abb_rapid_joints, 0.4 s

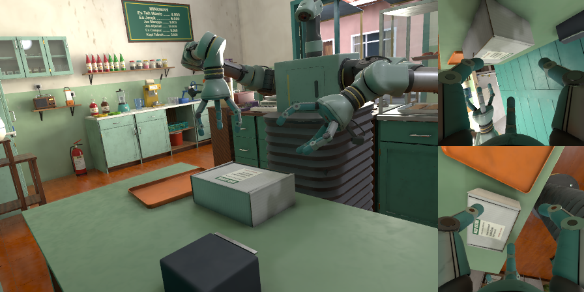R joints 112 17 -100 87 -103 105 49, 515 -48 198, 2 0 -100, -97 25 -2, 104, tips 0 -60 147, 52 30 146, -52 30 146. L joints 68 74 -64 133 -127 49 117, 495 214 178, 65 -55 -52, 53 82 -21, 104, tips 0 60 147, 52 -30 147, -51 -30 147. Torso joints 280. Base. Camera 1125 630 350, -65 -73 -22, -73 68 -11
T_ROB_R: MoveAbsJ [112.4,17.1,-100.5,87.0,-103.0,105.4,48.7], vmax, fine, tool0;
T_ROB_R: g_MoveTo 103.9;
T_ROB_R: Set_thumb [0.0,-59.9,146.8];
T_ROB_R: Set_index [51.8,30.0,146.3];
T_ROB_R: Set_middle [-52.0,30.1,146.5];
T_ROB_L: MoveAbsJ [67.6,73.7,-64.0,132.8,-126.9,49.2,117.1], vmax, fine, tool0;
T_ROB_L: g_MoveTo 103.6;
T_ROB_L: Set_thumb [0.0,60.3,146.6];
T_ROB_L: Set_index [51.6,-30.0,146.6];
T_ROB_L: Set_middle [-51.4,-29.8,146.8];
Set_torso [280.4];
Set_base [0.0,0.0,0.0];

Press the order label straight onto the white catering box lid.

Stop;
